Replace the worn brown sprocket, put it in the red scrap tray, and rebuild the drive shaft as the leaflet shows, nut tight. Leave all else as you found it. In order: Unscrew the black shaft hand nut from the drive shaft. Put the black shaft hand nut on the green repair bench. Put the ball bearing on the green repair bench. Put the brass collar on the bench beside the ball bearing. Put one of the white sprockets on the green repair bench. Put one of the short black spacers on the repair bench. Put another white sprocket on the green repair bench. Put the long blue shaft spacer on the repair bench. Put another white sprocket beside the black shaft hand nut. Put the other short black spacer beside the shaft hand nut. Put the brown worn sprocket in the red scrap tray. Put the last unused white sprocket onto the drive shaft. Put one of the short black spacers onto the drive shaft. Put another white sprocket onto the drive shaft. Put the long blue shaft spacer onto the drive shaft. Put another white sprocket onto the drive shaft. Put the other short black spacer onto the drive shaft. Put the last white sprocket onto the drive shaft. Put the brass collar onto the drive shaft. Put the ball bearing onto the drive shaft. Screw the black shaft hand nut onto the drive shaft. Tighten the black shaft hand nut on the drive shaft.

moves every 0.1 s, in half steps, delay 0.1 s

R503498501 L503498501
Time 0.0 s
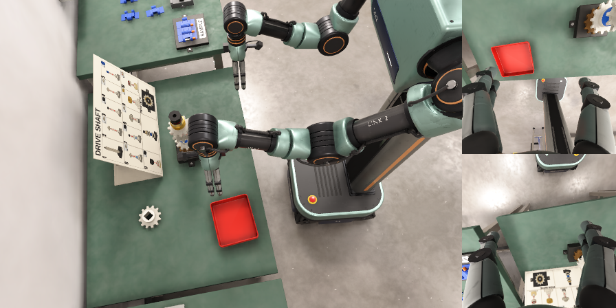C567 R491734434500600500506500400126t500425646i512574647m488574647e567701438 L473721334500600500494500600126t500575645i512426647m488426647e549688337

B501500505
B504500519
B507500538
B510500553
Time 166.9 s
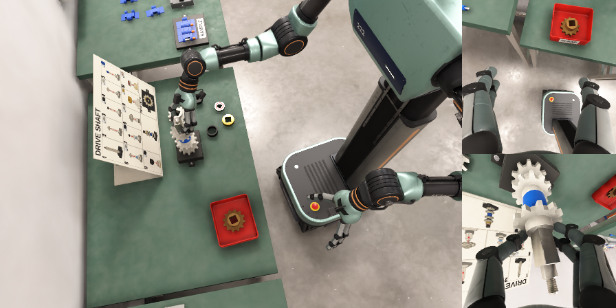C567 R438744382468580449571485431035t500473645i512530647m488521645e533698436 L551737297453587484467500595126t500575645i512426647m488426647e658688312

hold
R503500501
hold
hold
R501498502499500498500
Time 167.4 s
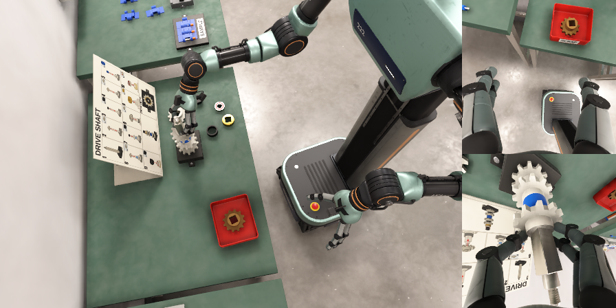C567 R438746382467580449571485431035t500473645i512530647m488521645e533698436 L551737297453587484467500595126t500575645i512426647m488426647e658688312

Rt500505499i500491498
Rt500502500i500497500
R501496502t500499500i500501500m500501500
R501494502t500498500i500502500m500502500
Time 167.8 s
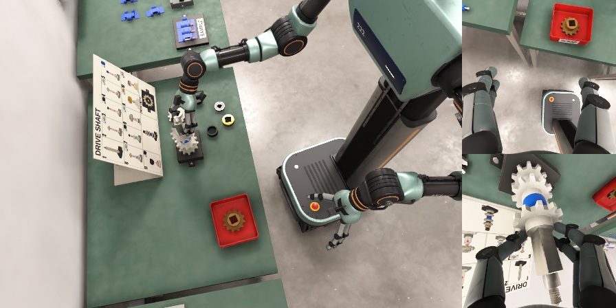C567 R438745382468580449571484431036t500473645i512531647m488521645e533698436 L551737297453587484467500595126t500575645i512426647m488426647e658688312

R504494502t500497500i500503500m500504500
R507490507t500496500i500504500m500505500
R514490515t500493500i500505500m500510501
R520484520i500502499m500510501
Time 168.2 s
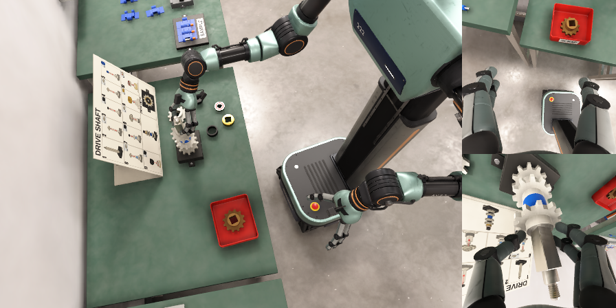C567 R439744383468580449571485431043t500469645i512534647m488525645e533698436 L551737297453587484467500595126t500575645i512426647m488426647e658688312

R524482525i500500499m500508501
R531480537m500505501
R539482546
R544498550
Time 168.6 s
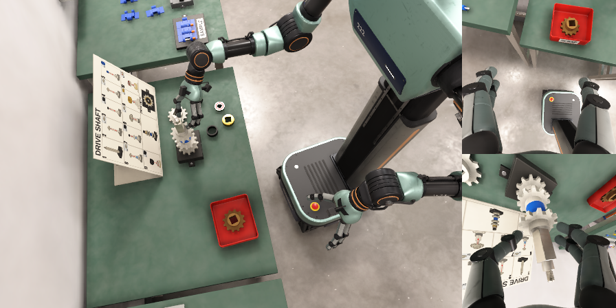C567 R444741389468580449571485431053t500465645i512535646m488534646e538700442 L551737297453587484467500595126t500575645i512426647m488426647e658688312

R545520544
R543550534
R542574525501500502500
R545590521
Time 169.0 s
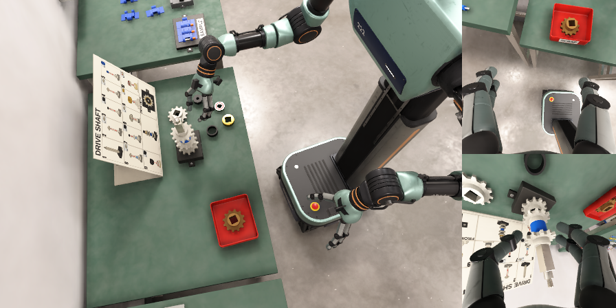C567 R453747398468580449571485431053t500465645i512535646m488535646e546703452 L551737298453587484467500595126t500575645i512426647m488426647e658688312

R544590519
R538576518499500503500
R533564514
R525548513
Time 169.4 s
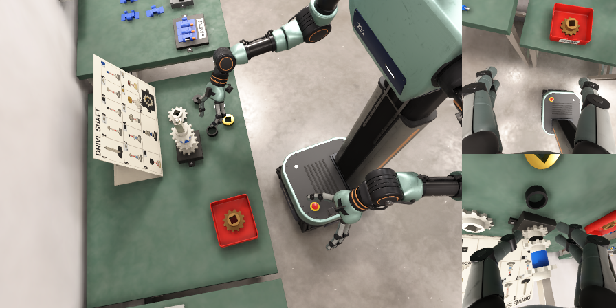C567 R461765402467580449571486431053t500464645i512535646m488535646e555704454 L551737297453587484467500595126t500575645i512426647m488426647e658688312

R517530508
R510514505
hold
R500498500
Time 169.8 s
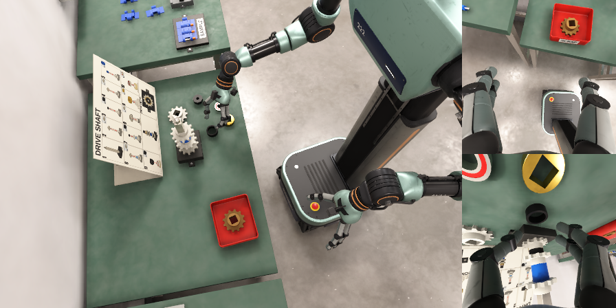C567 R464771403467579449571486431053t500464645i512535646m488535646e558705454 L551737298453587484467500595126t500575645i512426647m488426647e658688312

hold
hold
hold
R498510497
R493522490
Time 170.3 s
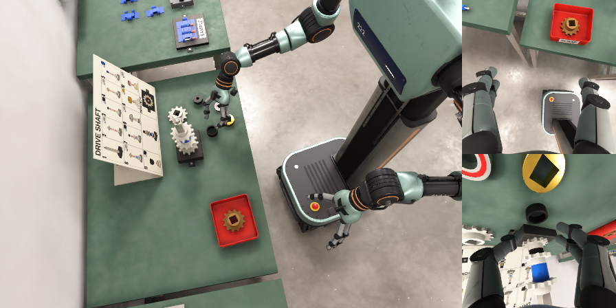C567 R464771403467580449571486431053t500464645i512535646m488535646e557705454 L551737298453587484467500595126t500575645i512426647m488426647e658688312

R490532485
R489536483t500504500i500496500m500496500
R493532485502498499500t500510500i500489500m500489500
R495522492t500503500i500498500m500497500
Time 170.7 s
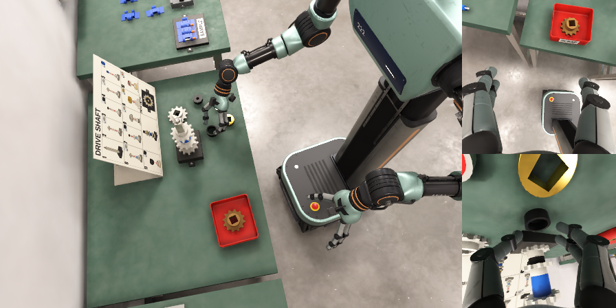C567 R462779400467580449571486431051t500466645i512534646m488533647e554705450 L551737297453587484467500595126t500575645i512426647m488426647e658688312

R498514497t500502500i500498500m500498500
R500512500t500504500i500495500m500496500
Ri500496500m500496500
Rt500507498i500494499m500494499
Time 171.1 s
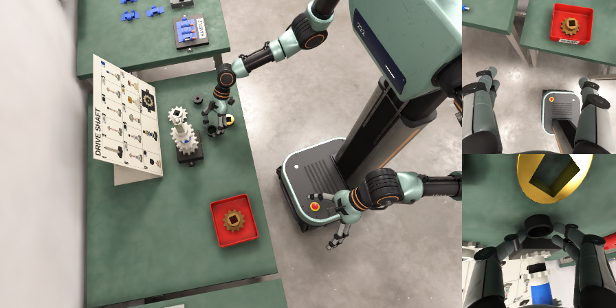C567 R461782399468580449572486432040t500471646i512529647m488528647e551704447 L551737298453587484467500595126t500575645i512426647m488426647e658688312

R503500501t500509497i500493498m500495498
hold
Rt500508498i500490498m500496499
hold
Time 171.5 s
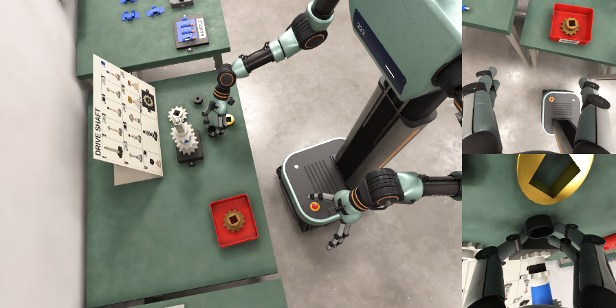C567 R461782399468580450572486432034t500474645i512530647m488521645e551704447 L551737297453587484467500595126t500575645i512426647m488426647e658688312

hold
Ri500489498
R501490502
R501472502
R500448500
R498422497
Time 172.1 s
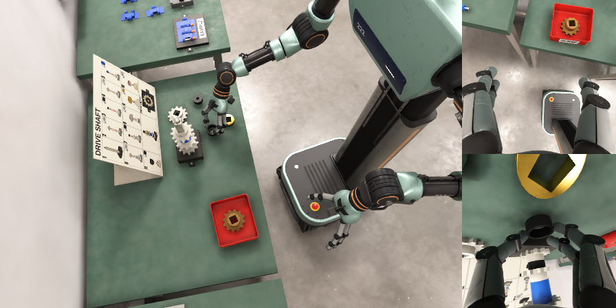C567 R461779399468580450572486432034t500474645i512530647m488520645e552704448 L551737297453587484467500595126t500575645i512426647m488426647e658688312

R493404493
R486394490
R480394487
R477396484
